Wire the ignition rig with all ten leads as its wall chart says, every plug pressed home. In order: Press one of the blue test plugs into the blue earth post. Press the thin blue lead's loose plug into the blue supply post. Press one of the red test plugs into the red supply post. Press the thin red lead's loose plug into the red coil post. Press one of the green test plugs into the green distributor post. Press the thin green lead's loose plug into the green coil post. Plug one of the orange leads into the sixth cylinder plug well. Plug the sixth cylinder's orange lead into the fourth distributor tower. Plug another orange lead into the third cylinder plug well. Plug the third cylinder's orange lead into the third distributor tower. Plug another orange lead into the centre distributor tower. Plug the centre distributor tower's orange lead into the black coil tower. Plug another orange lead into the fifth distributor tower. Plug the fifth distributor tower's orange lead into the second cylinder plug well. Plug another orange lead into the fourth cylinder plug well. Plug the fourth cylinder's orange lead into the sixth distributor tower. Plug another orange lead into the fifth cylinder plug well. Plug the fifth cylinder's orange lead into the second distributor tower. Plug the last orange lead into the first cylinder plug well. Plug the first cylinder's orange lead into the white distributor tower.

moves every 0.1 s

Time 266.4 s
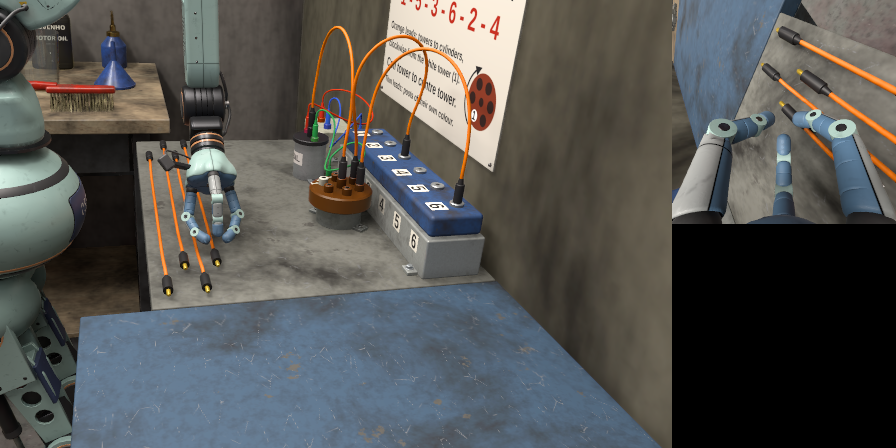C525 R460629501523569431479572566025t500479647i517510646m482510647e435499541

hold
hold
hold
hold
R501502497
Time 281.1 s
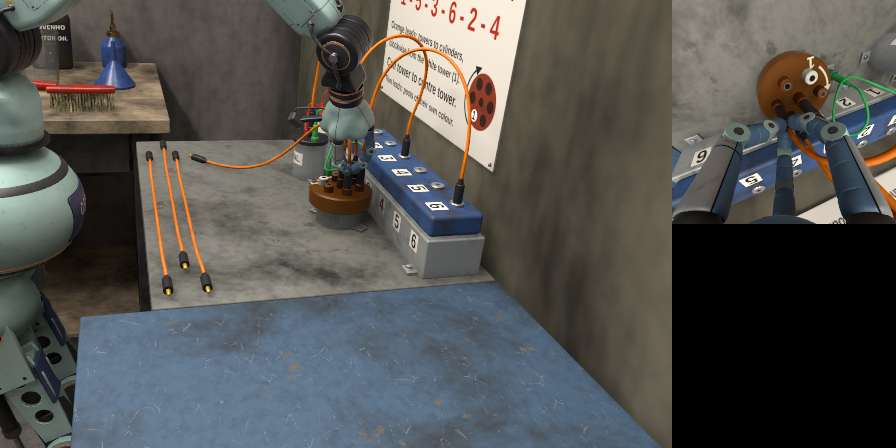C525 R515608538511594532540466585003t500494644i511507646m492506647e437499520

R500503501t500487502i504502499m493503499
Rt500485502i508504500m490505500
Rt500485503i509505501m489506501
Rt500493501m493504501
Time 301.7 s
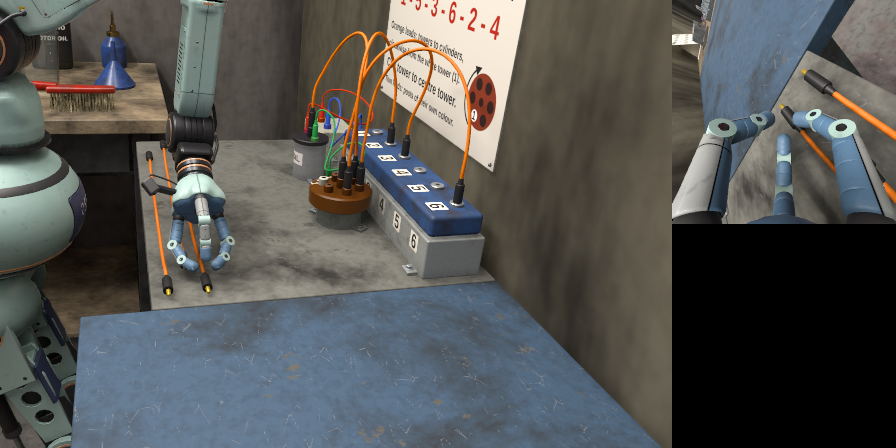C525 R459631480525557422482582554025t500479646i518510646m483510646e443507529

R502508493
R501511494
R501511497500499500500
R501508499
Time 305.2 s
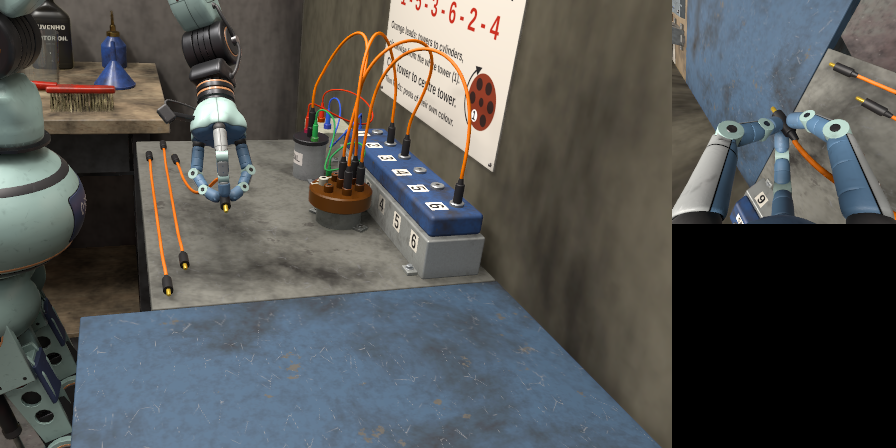C525 R468600483520576438489565575009t500490643i513505645m487504645e410477523

R529474519517506500500
R531480521517506500500t500504498
R533484522517505500500
R533488523517505500500
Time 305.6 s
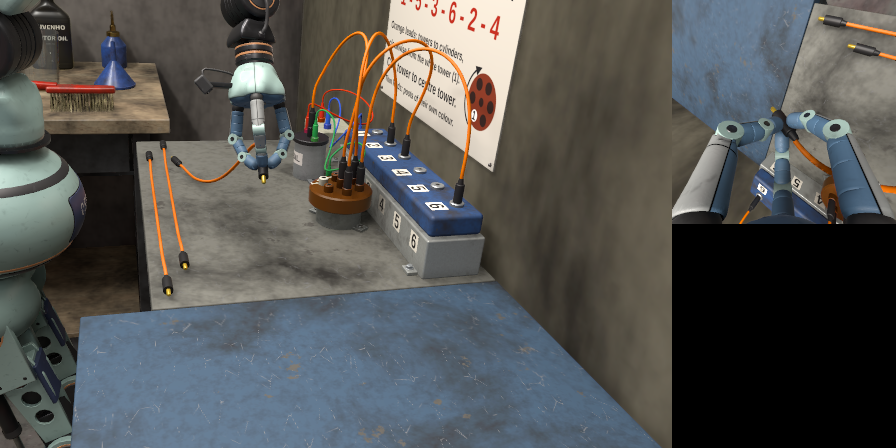C525 R482590493516589457497544590009t500490643i513505645m487505645e407475523

R533491523517506500500
R535493524517506499500
R535496524517506499500m516496492
R536498524517506499500
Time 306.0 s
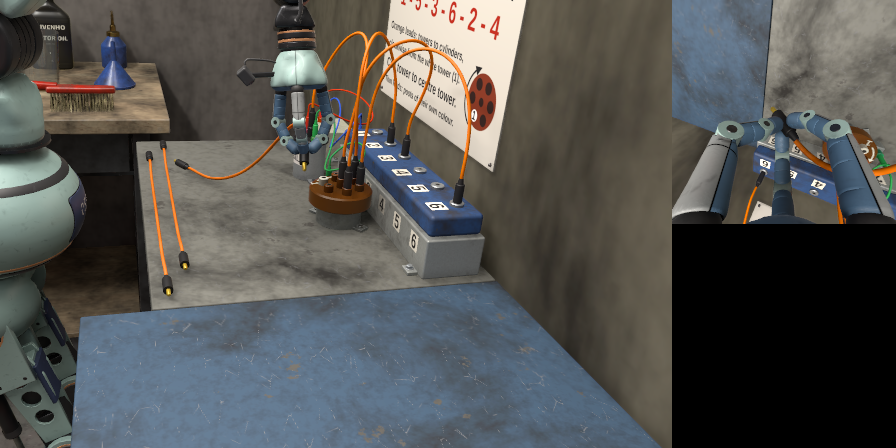C525 R497587504514597479506520598009t500490643i513505645m487505645e414479521

R535500524517506499500
R535501524517506499500
R535501524517506499500i483496491
R536501524517506500500
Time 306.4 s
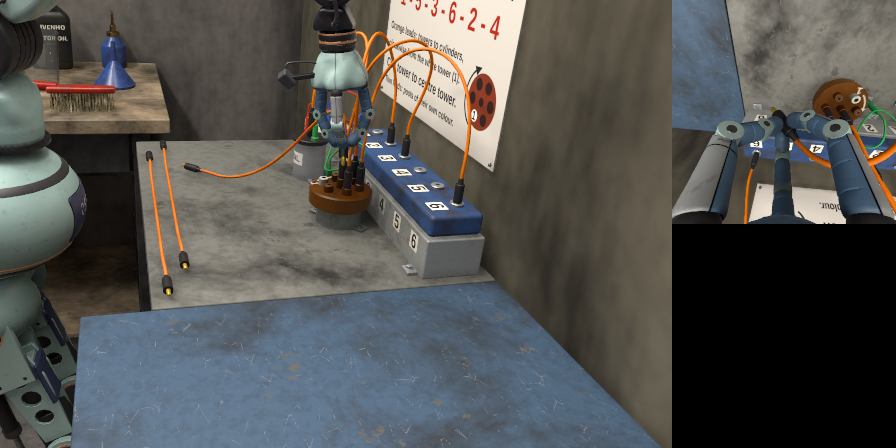C525 R513587515514599502515496599009t500490643i513505645m487505645e425487519

R535502524517506500500
R536503524518506499500
R536503524517506499500
R535504525517506499500
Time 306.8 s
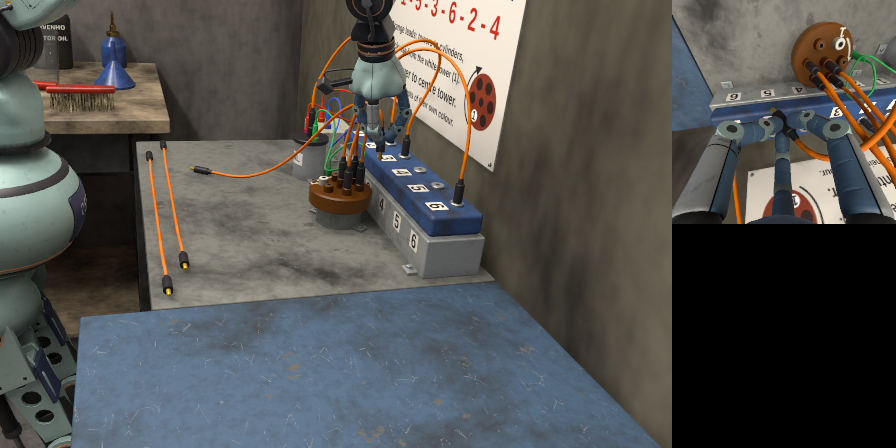C525 R529588526516595525524471593009t500490643i513504645m487505645e437499517

R534507526517506499500i483497491
R533511530516506499500
R530514534514506500500
R523515532511505500500t500506497i485495492m514494492
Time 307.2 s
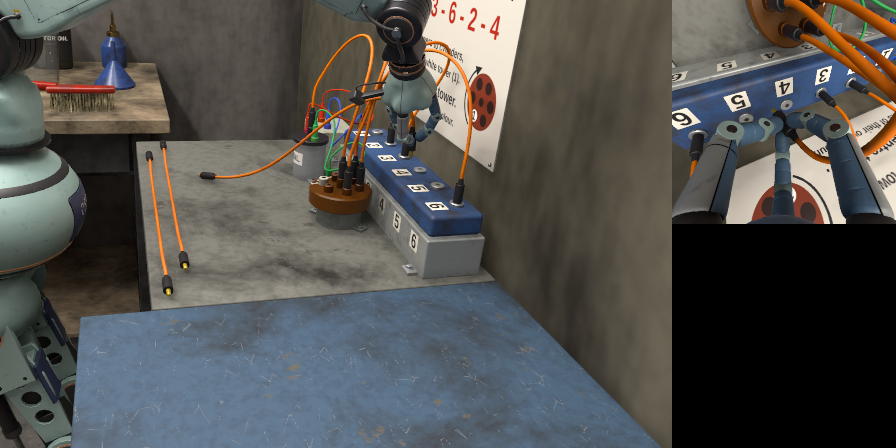C525 R544591539520587545531451582009t500490643i514504645m487505645e447514517

R516515527508503500500
R510511518505502499500
R505507511503502499500t500506497
R502503505
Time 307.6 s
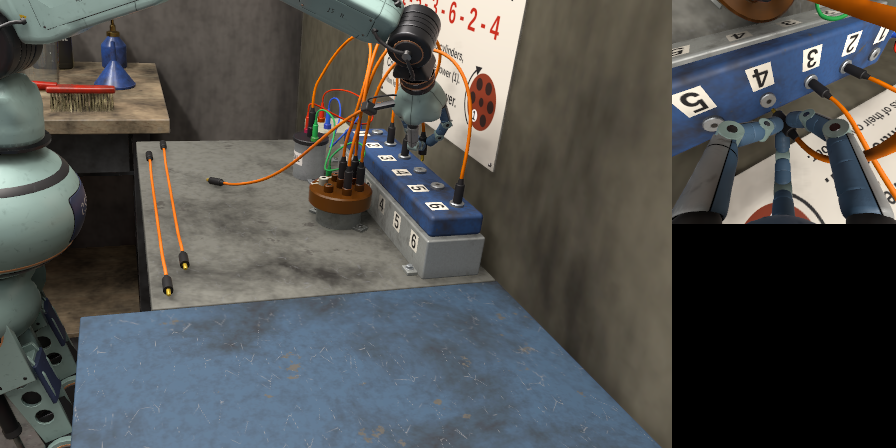C525 R549596548522583551533445577009t500490643i514503645m488505645e451521519

R500502502
hold
hold
hold
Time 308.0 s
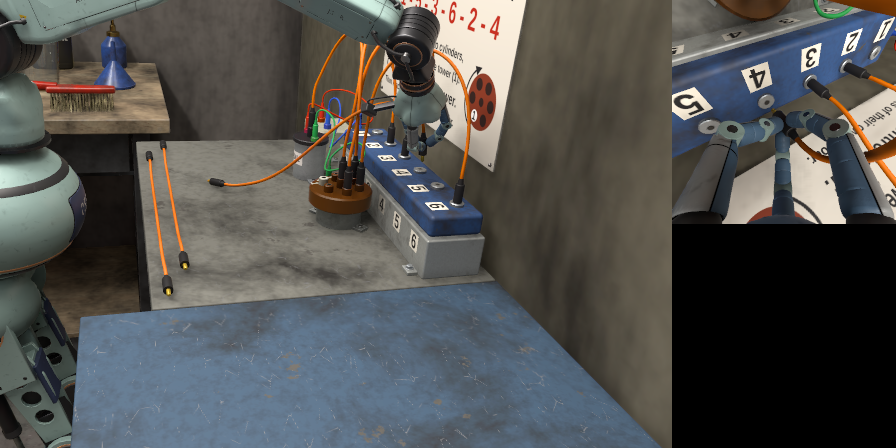C525 R549596549523583551533444576009t500490643i514503645m488505645e451521519

hold
hold
hold
hold
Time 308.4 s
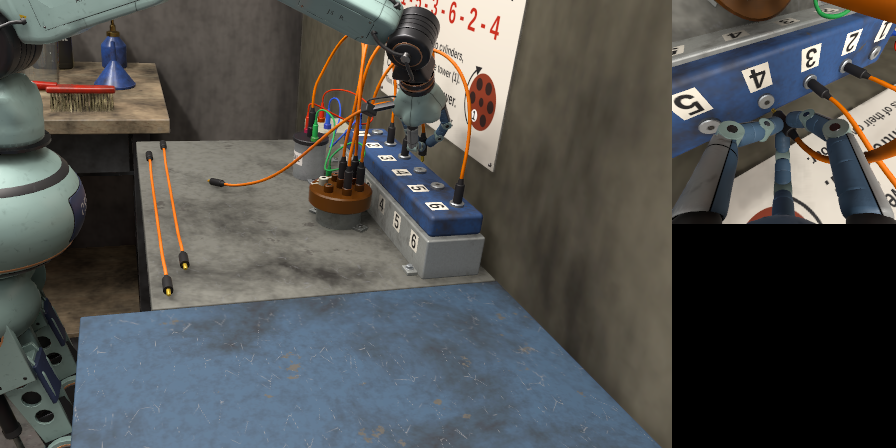C525 R549596549523583551533444576009t500490643i514503645m488505645e451521519

hold
hold
R502502498502500506500
R503505497503500510500
R503508497502500507500
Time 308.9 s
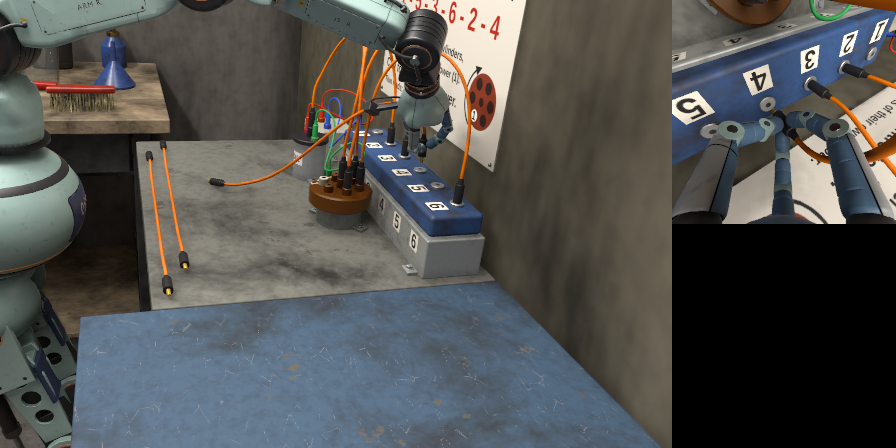C525 R550597548516583553537445575009t500490643i514503645m488505645e454529518

R500508498
R499506500
R501505501
R501505500
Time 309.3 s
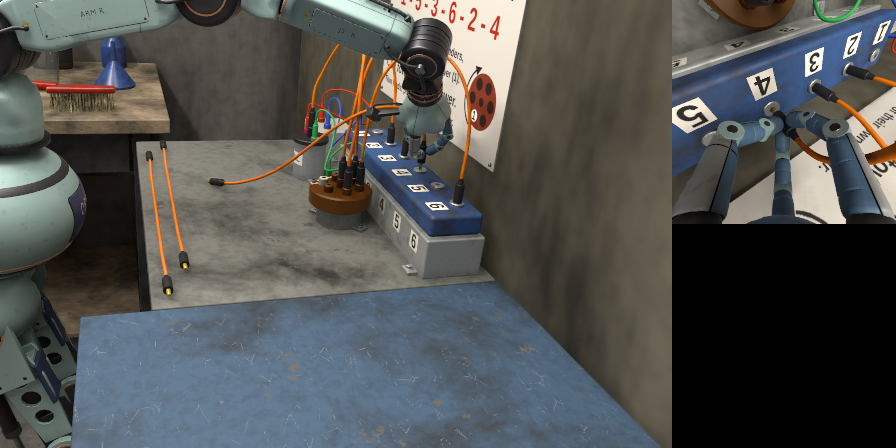C525 R550600548515583554538445574009t500490643i514503645m488505645e455532518

R500505500
hold
Rm514494493
hold
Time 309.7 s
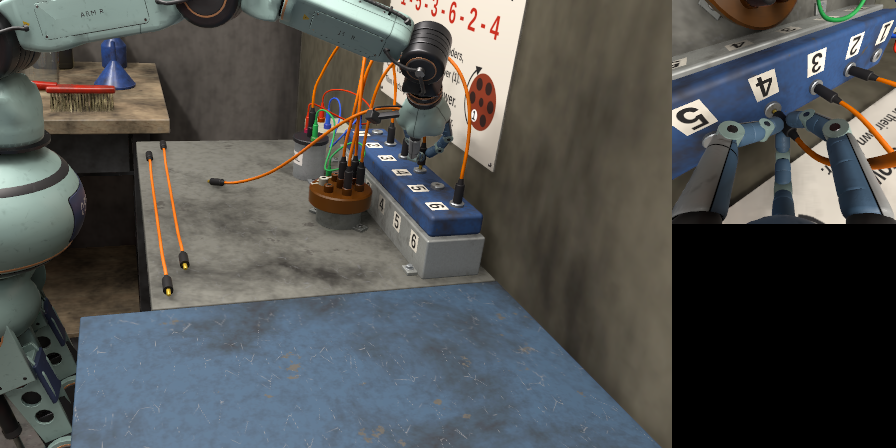C525 R550601548515583554538445574009t500491643i514503645m488505645e455532518

hold
R500505500t500511494i477492487m521490487
R500508500t500513492i475490484m523489484
R500510500t500513492m523488484
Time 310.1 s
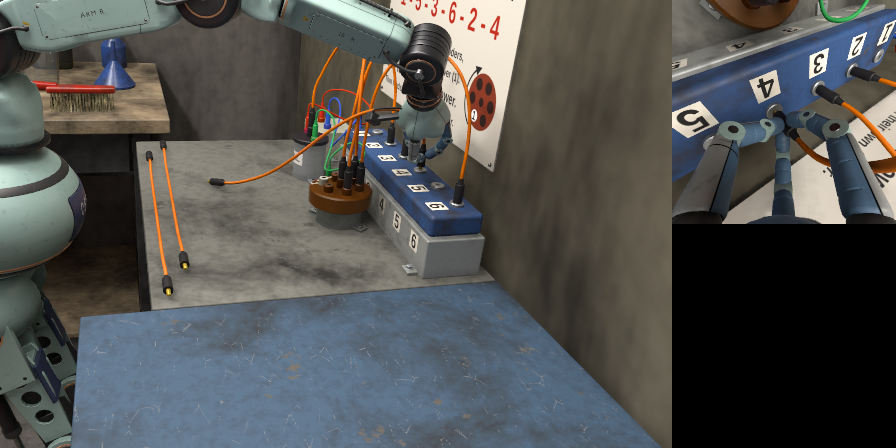C525 R550602548515583554538445574008t500492643i514503645m488505645e455533518

R500510500i474490484
R501512500
R501514501
hold
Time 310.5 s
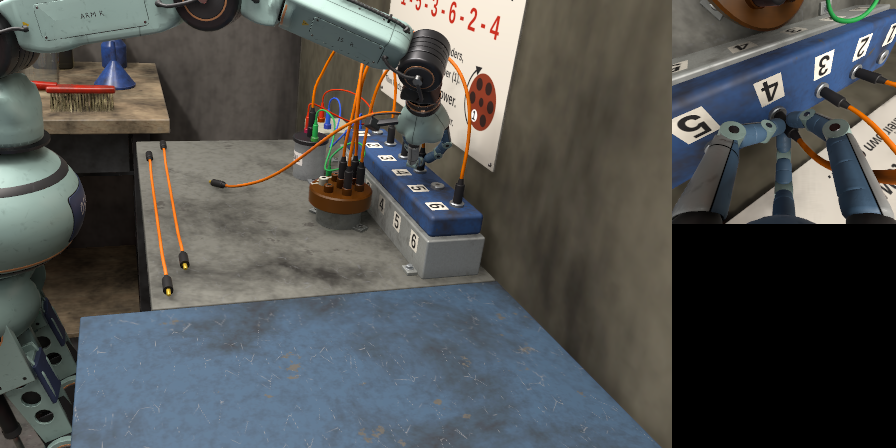C525 R550604547515583554538444574007t500494642i514504645m489506644e455534517

Rt500511494
hold
hold
hold
R501505501t500508495i477490486m520488487
